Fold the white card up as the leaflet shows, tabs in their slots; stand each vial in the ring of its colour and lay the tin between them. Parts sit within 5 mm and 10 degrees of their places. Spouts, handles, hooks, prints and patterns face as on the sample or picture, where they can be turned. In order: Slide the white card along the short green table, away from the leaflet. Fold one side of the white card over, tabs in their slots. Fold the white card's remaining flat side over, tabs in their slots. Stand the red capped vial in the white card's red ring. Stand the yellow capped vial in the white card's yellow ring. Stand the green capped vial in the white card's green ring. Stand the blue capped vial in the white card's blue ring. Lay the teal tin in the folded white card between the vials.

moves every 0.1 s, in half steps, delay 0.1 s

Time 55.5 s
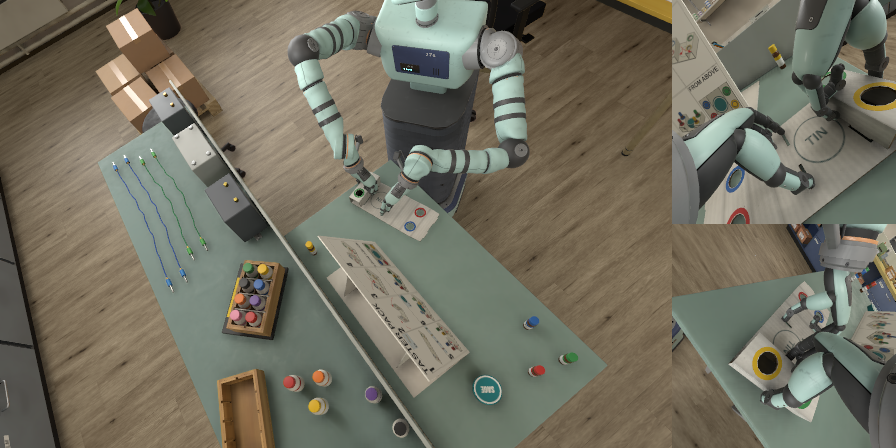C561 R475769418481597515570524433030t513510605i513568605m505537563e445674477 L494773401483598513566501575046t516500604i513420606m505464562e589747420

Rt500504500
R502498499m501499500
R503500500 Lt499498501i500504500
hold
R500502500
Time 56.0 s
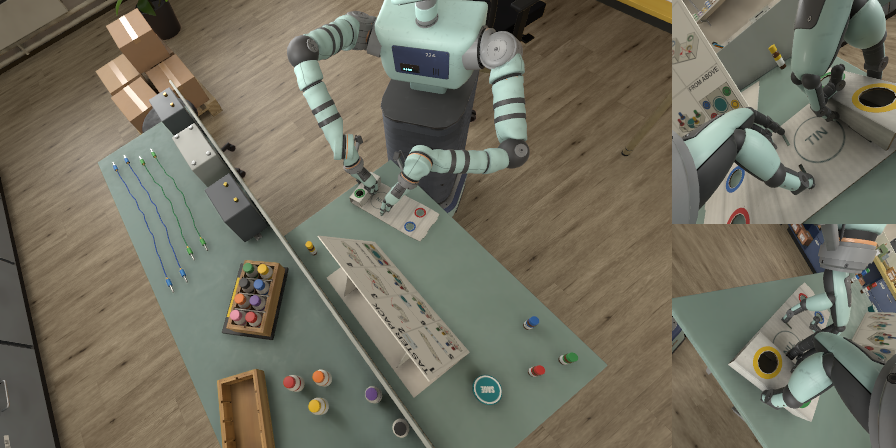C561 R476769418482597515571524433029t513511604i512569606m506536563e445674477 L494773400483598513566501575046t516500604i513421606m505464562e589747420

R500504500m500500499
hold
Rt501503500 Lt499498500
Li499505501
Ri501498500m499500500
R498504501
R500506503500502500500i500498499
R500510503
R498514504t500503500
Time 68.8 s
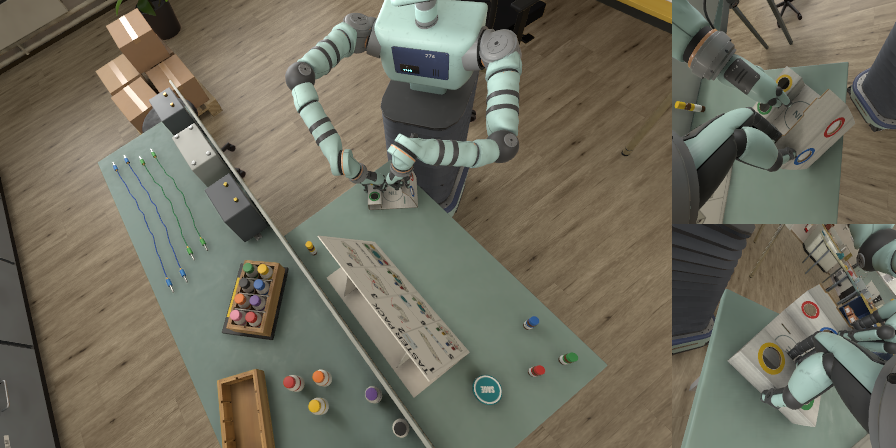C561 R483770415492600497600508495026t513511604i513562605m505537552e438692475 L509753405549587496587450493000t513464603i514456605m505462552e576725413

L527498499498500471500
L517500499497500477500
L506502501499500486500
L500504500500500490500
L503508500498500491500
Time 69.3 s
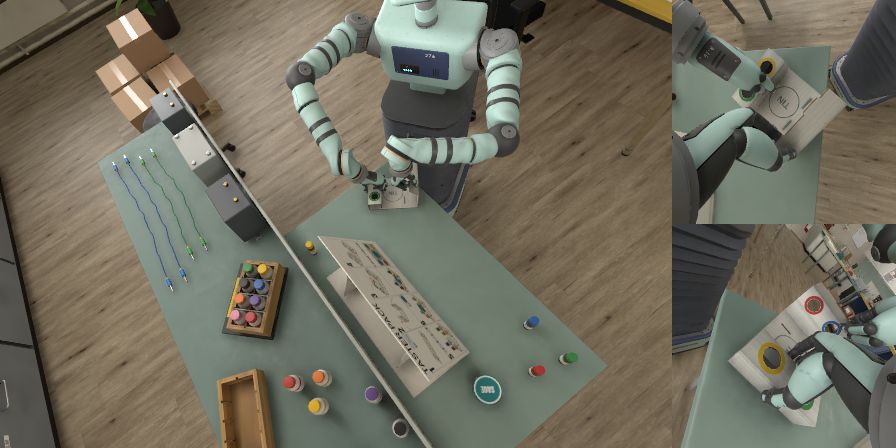C561 R483770415492600497600508495026t513511604i513562605m505538552e438692475 L515753404566575495574434494000t513464603i514456605m505462552e574718412

L503512500498500494500
L503516500499500496500
L506520501
L506524501
L504528499
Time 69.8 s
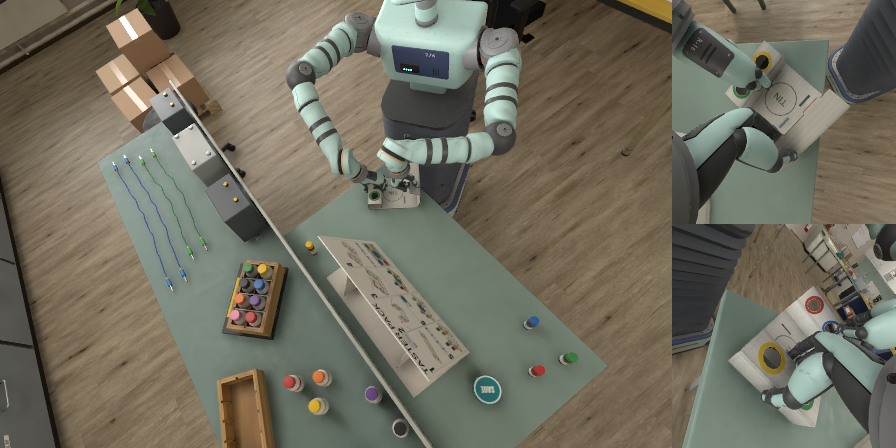C561 R483770415492600497600508495026t513511604i513562605m505538552e438692474 L515755404571571494570429495000t513467603i514458604m505462552e572717412

L503522500
L503516500e501526504
L503514500
L503510500
L503502500
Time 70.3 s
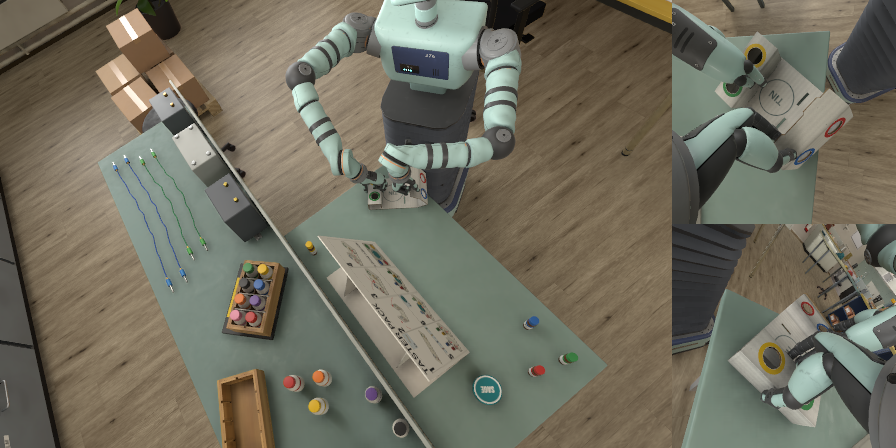C561 R483770415492600497600508495026t513511604i513562605m505538552e438692475 L516760404571571494570429494000t513465603i514457605m505462552e572722413

L506488501
L510476500
L513474500
L513478500t502480490i504523487
L507486500502500499500t501493498i502509497
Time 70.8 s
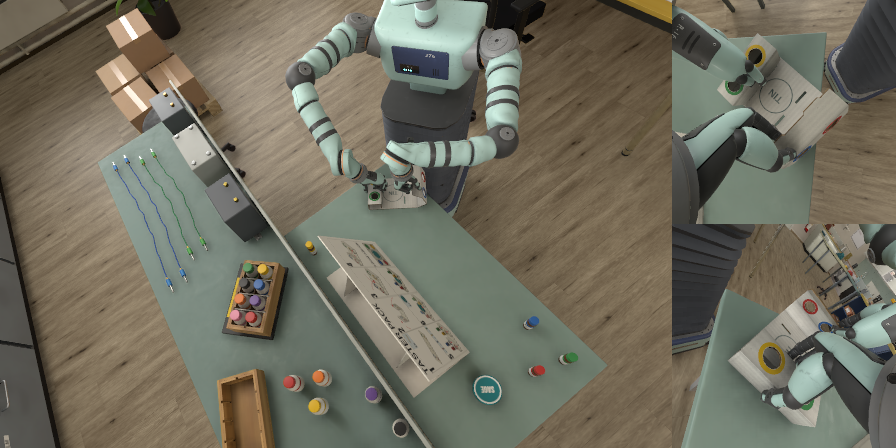C561 R483770415492600497600508495026t513511604i513562605m505538552e438692475 L517757404570571494571429494000t513465603i514456605m505462552e574719412

L501492502t500501500i500500499
Lt500502500i499499499
hold
Lt500502500i500499500
L498496501t500503500i500498500
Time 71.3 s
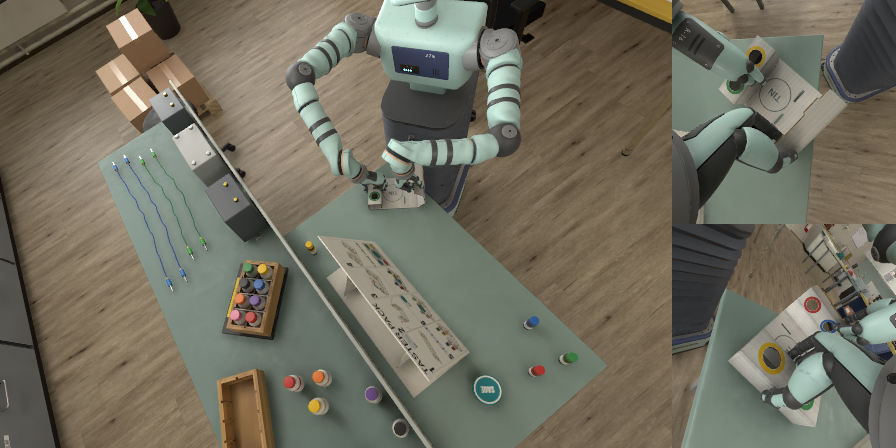C561 R483770415492600497600508495026t513511604i513562605m505538552e438692475 L518756404571571494570429494000t513467603i514453605m505462552e575718412

L487484502t500512501i499489500m500500502
Rt501522496i502483496 L475472504t500513501i499487500m500501506
L475470504499500506500m500501504
L482472506500500513500t500503501i500498501m500501506
L496480508502500526500t500505500i500496500m500500505
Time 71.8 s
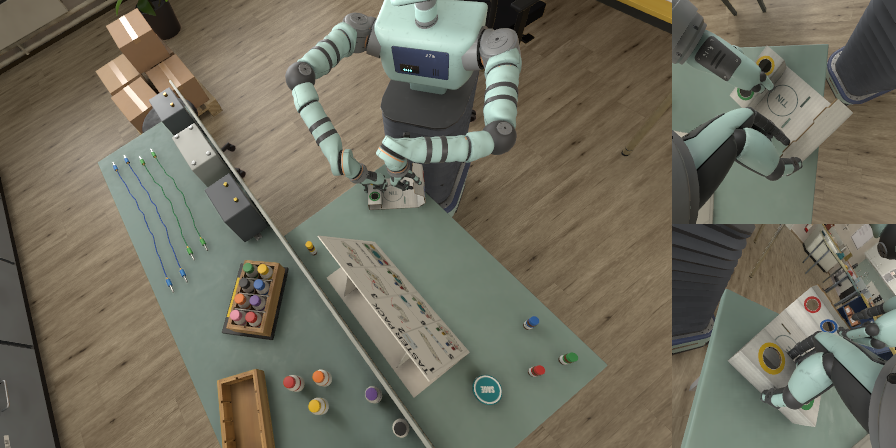C561 R483770415492600497600508495026t513511604i513562605m505538552e438692474 L514751404570572494571430494014t513479604i513441605m505463557e571714412

L510488510505498539500t500510500i500491500e553552497
L522494509506496551500t500515500i500485500
L527498509506496558500t500513500i500487500m500500501
L531500511506496561500
L531500511505496559500t500504500e576606540
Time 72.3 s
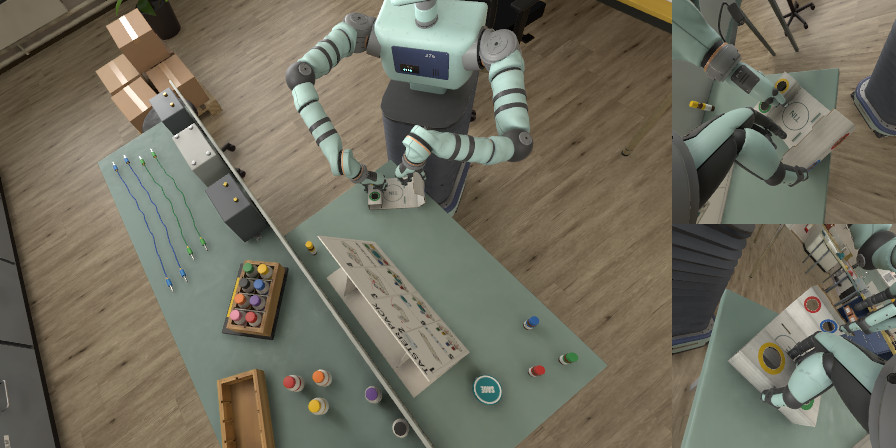C561 R483770415492600497600508495026t513511604i513562605m505538552e438692475 L515749407536593498593464494035t513493604i513427606m505463562e587729413

L528502511506496558500e562610556
L528504511508496560500e552610568
L530504513508496560500e540610583
L530506513506496558500e523608593
L528506511506496558500
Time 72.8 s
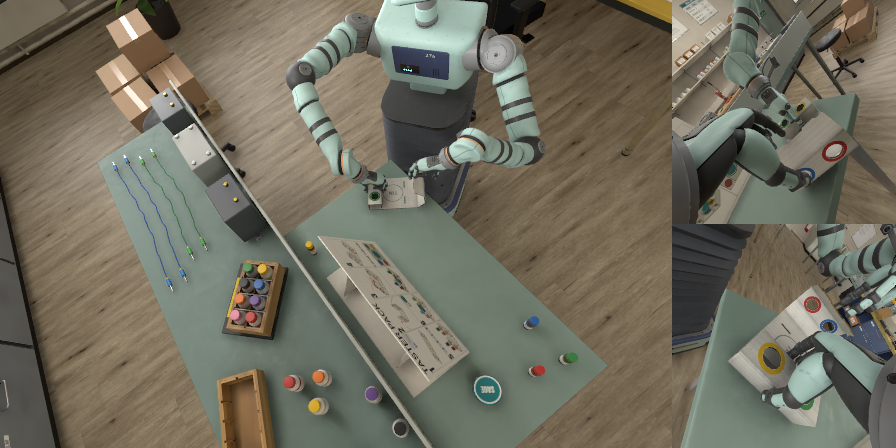C561 R483770415492600497600508495026t513511604i513562605m505538552e438692475 L522750410478598504598522497040t513497604i513425605m505463562e604758429

L524510512505496556500
L519518508504498545500
L513524508503498530500
L506516505501498514500
hold
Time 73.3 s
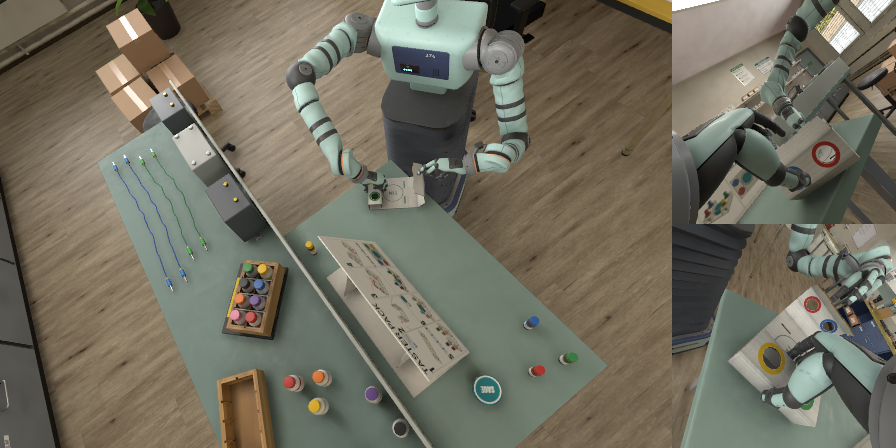C561 R483770415492600497600508495026t513511604i513562605m505538552e438692474 L527753412437578506578563502040t513497604i513425605m505463562e605779454

R500504503 L498498501500500500500
hold
hold
L495498504500498500500
L489502508501496502500
L479524509502496509500e465522537
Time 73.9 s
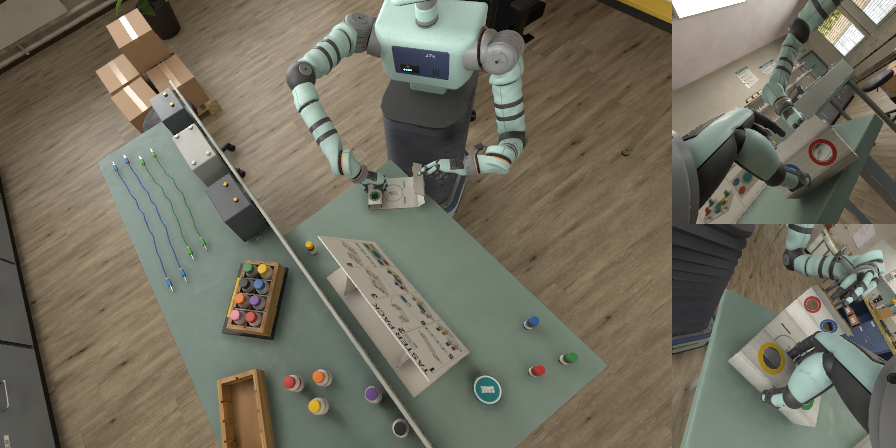C561 R483770415492600497600508495026t513511604i513562605m505538552e438692474 L527754412436577505577564503040t513497604i513425605m505463562e604780456

L469544506501498514500e450528553
L467542503499500506500e461518535
Rt502523495 L470532503498500491500t500496500i500504500
L472520503498500474500t500494500i500501500
L472508503497500460500
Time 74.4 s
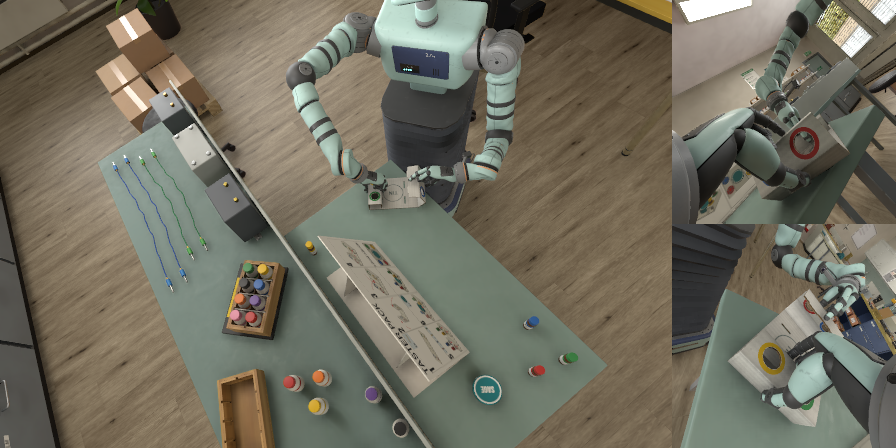C561 R483770415492600497600508495026t513511604i513562605m505538552e438692474 L519764414433574504574567504040t513496604i513424605m505463562e595784464

L474500502498500451500t500496500e500466424
L475498504497500447500t500499500i500505500e493456412
L475500504496500438500t500496500i500508500m500500498e488438398
L480504503496500432500m500500497e479422393
L484504502496500438500t501493500i501506500e471418406
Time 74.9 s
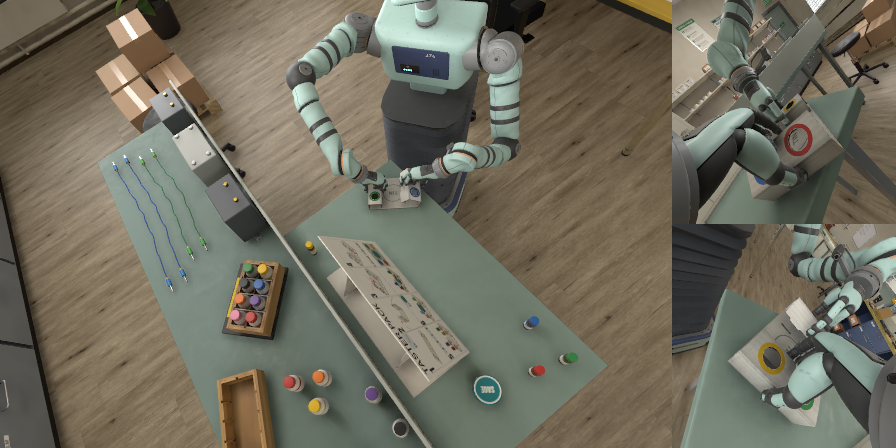C561 R483770415492600497600508496026t513511604i513562605m505538552e438692474 L513766414475597502597525503035t512492604i513427605m505463562e595773443

L488504501496500445500t501492500i501505500m500500497e466424425
L493502500497500457500i500505500
L494500502498500471500t500493499i500505500m500500497
L497498502499500486500i500505500
Lm500500498
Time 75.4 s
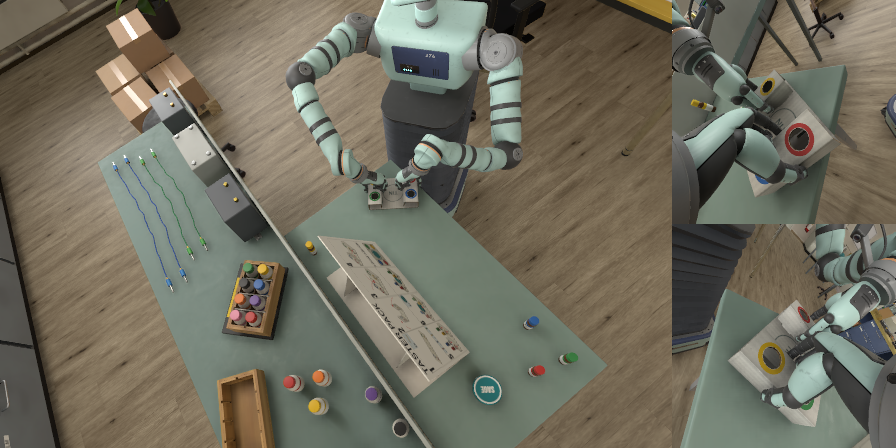C561 R483770415492600497600508496026t513511604i513562605m505538552e438692474 L512769414522598499598478503029t513489605i513431605m505463557e587755425

Lt500497500i500503500
Lt500498500i500502500m500500501
Lt500499500i500501500
L502496503m500500502
L504496502t500499500i499500500m500500502
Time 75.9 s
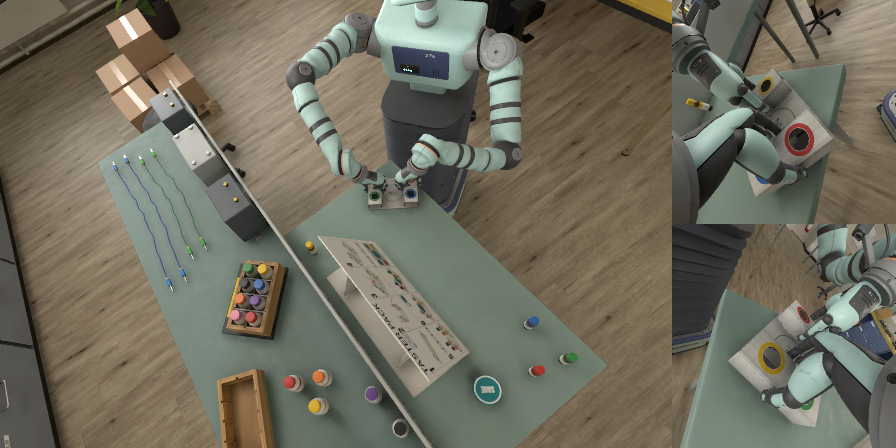C561 R483770415492600497600508496026t513511604i513563605m505538552e438692474 L512768414524597499597476503030t513489605i513431605m505463557e587754424

L506498501i500501500m500500503
Lt499497500i500502500m500500502
Lt500494500i501505500m500501500
L501500502t500493499i501506500m500500498
Li501507500m500500497
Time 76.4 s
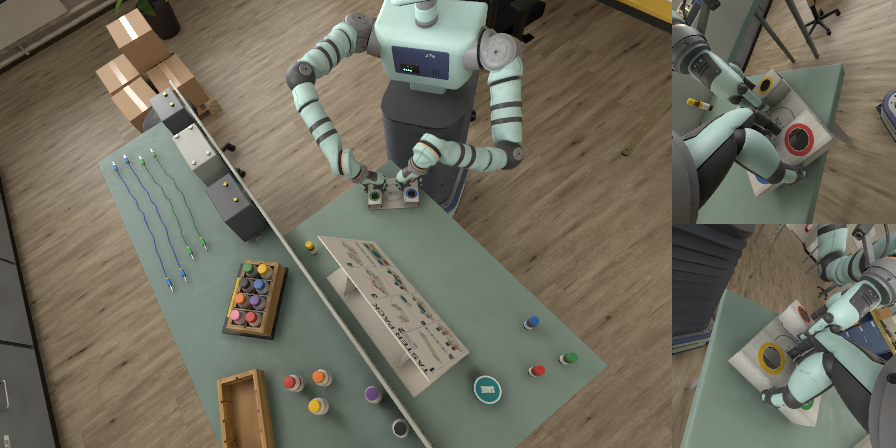C561 R483770415492600497600508496026t513511604i513563605m505538553e438692474 L513768414524597499597477503029t513489605i513430605m505463559e588754424

Lt500496500i500505500
Lt500497500i500503500m500500499
Lt500498500i500501500m500500501
Lt500499500
Li500501500m500500502
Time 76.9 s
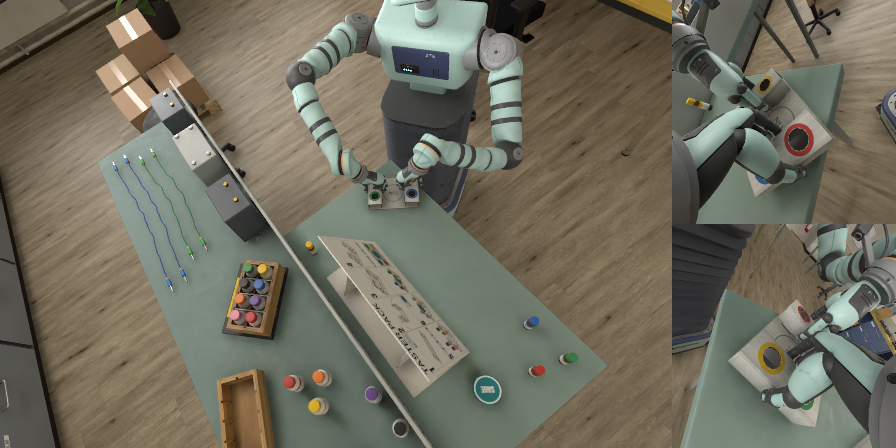C561 R483770415492600497600508496026t513511604i513563605m505538553e438692474 L513768414524597499597476503028t513489605i513432605m505463557e588754424

L500500500i500501500m500500502
L500502500t500499500m500500502
L500504500m500500502
L501506502m500500502
L501506502t500498500
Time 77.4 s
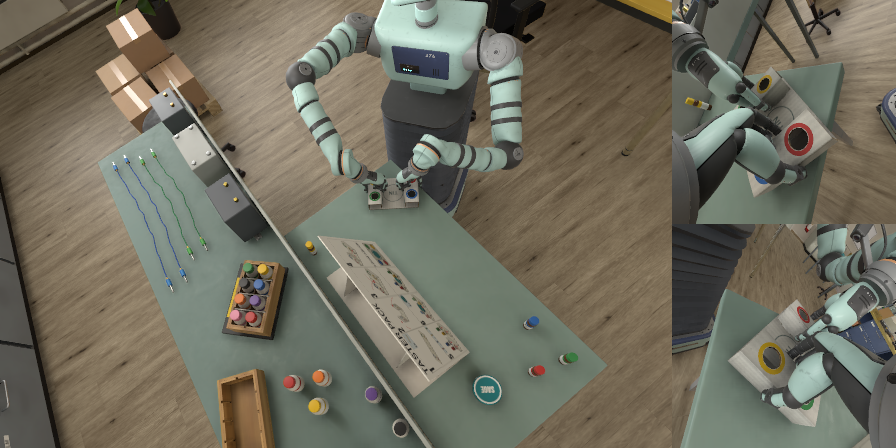C561 R483770415492600497600508496026t513512604i513563605m505538553e438692474 L513769414524597499597477503029t513489605i513431605m505463559e588755425

L501510502t500497500i500502500m500500501
L501514502
L503512500t500498500
Lt500498500
hold
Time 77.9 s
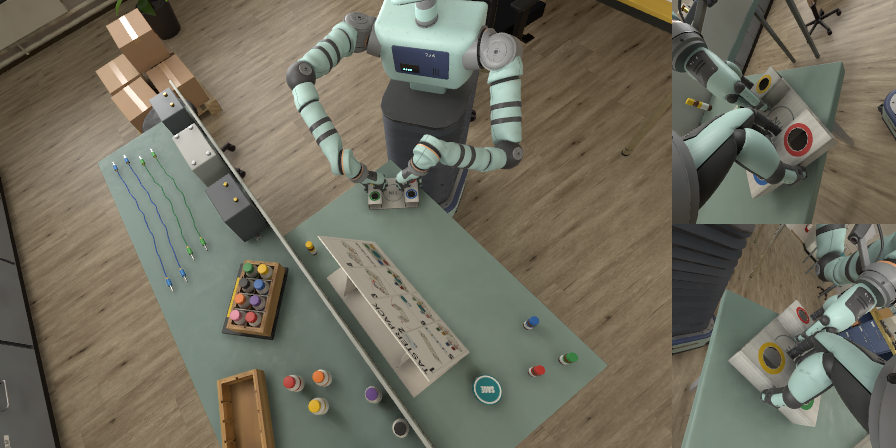C561 R483770415492600497600508495026t514512604i513563605m505538553e438692474 L512770414523597498597477503029t512490605i513432606m506464558e588756425

Lt500498500
Rt501517497i501487498 Lt500497500i500502500m500500503
R501500502t500506500i500495500 L504504502t501491499i501507499m500500502
R504496505t500499500i500501500 L505498504t501485498i501513498m499500500
Rt500499500 L504498502t501482497i501515497m500500498
R502496503t500499500i500502500
Rt500498500i500502500 Lt501481497i501516497m500500497
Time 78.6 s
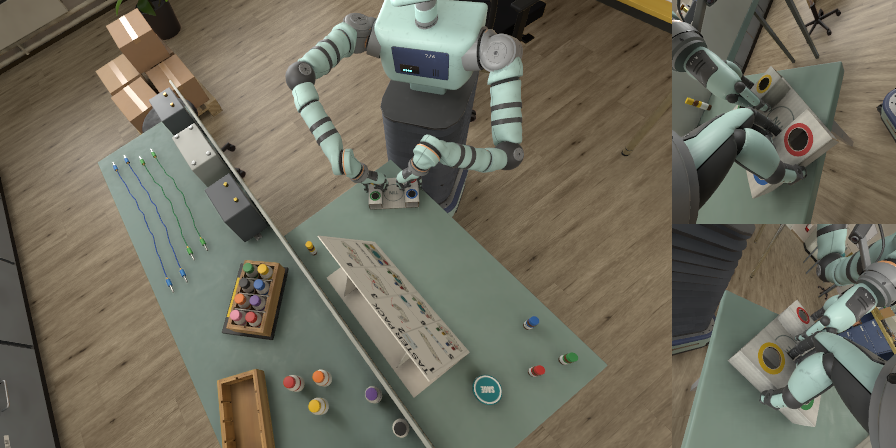C561 R484770415491600498600508496029t513510604i513565605m505538553e438692475 L513770414523597499597477503027t513488604i513435605m505463558e588755425

R501490504t500495500i500506500m500500501
R500462503t500491500i500511500m500499505 Lm500500498
R496432498500502500500i500510500m500500505 L500494503m500500498
R481422485496510501500m500500505 L497482500
R460424467490520503500t500499500m500500505 L493472490e483484491
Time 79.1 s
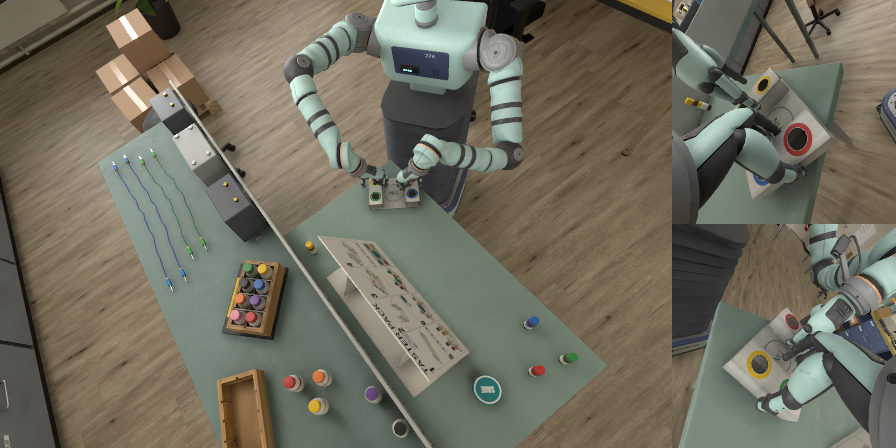C561 R483760415491600497599509494043t513501605i513576605m505537557e438687476 L513769414523597499597477503026t512488605i512435605m505463555e588755425

R446432456485528504500i500501500 L481476475t501482497m500499498e470488493
R438440449482532503500t500503500i500496500m500499503 L471490462
R436444446481534505500t499508500i500490500 L473502465498500501500
R436442446482534506500t499511500i500493500m500500501 L483510478
R439442446482534506500t500510500i500494500 L493514490
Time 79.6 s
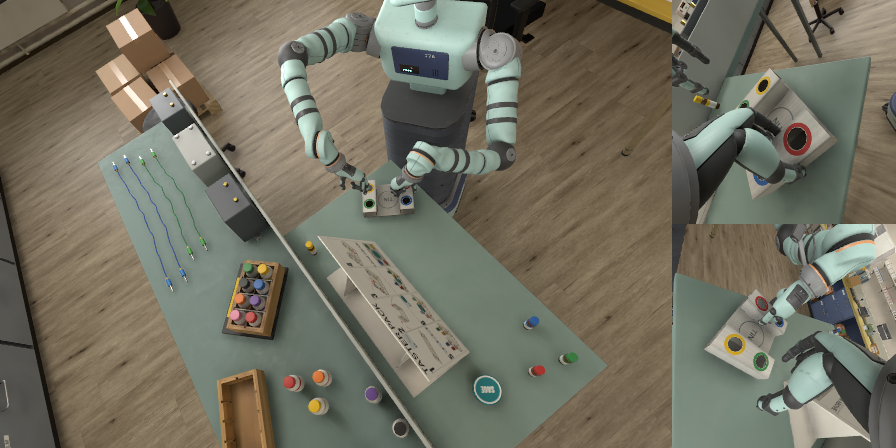C561 R466743400485598486593509465036t513505605i513571605m505536562e436679481 L507767406524597499597476503027t513487605i512435605m505462553e582752423

R439442446482532506500t500502500i500496500 L500516500
R437442447482532506500t500501500 L501510502
R437444447481534505500i500498500 L501502502
R439446446481532505500t500507499i500493499m500500498
R444448450484530505500t500499500i500499500m500500499
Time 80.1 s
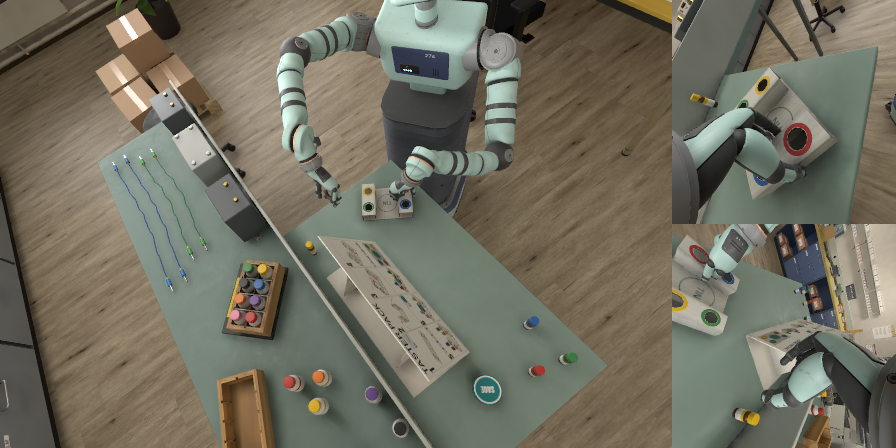C561 R448727384475594476577504436027t513511605i513565605m505537563e439676481 L506770405523597498597477503027t513488605i512435605m505462552e581754424

R457458460486526505500t500501500i500501500
R469470473488518504500t500499500m500500501
R485482487i500502500 L501498502500500500500
R496494498498502501500
hold
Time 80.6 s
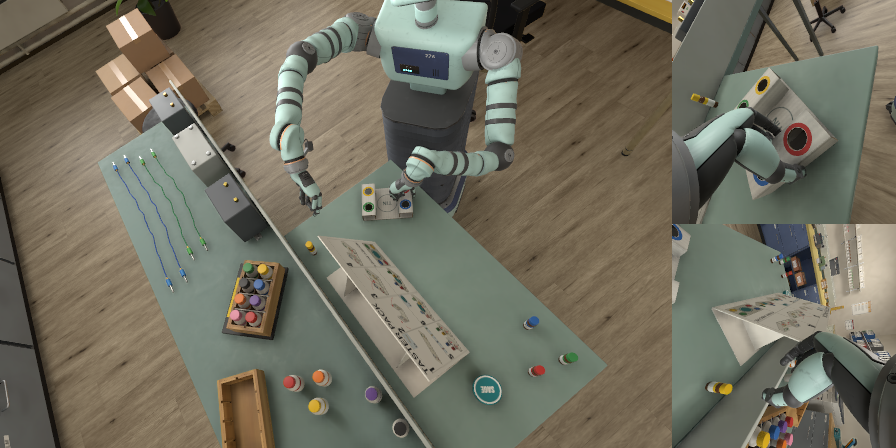C561 R439719375468591473565500424025t513513604i513565605m505537562e443677477 L506770405523597498597477503027t513488605i512435605m505462552e581754424

hold
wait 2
R504498505
hold
R504496505
hold
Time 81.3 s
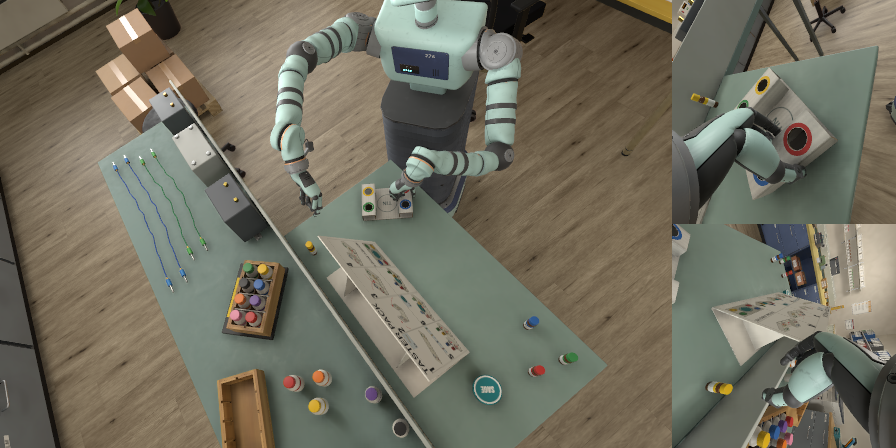C561 R439719375468591473565500424026t513513604i513566605m505537562e443677477 L506770405523597498597477503027t513488605i512435605m505462552e581754424

Lt500482497
hold
L502496503t499491499i501508499
L504496502t501500500i500500501
L504496502t500501500i500499500
Lt500502500i500499500
Lt500502500i500499500
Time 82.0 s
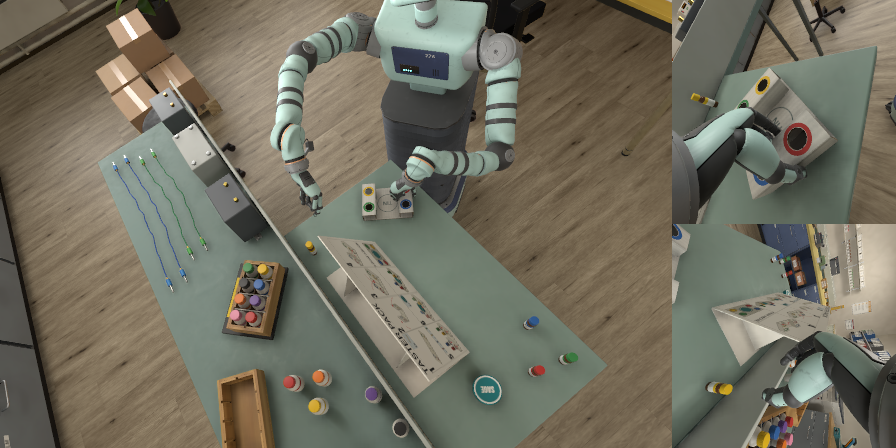C561 R439719375468591473565500424026t513513604i513566605m505537562e443677477 L507769405523597498597477503030t513489605i512433605m505462553e581754424

Lt500502500i500498500
L501476502t500508500i500492500m500501504
L501442502t500509500i500491500m500502506
L520430493498496501500t500507500m500502506e506460475
L551440474493490500500t500503500i501497500m500500505e534470482
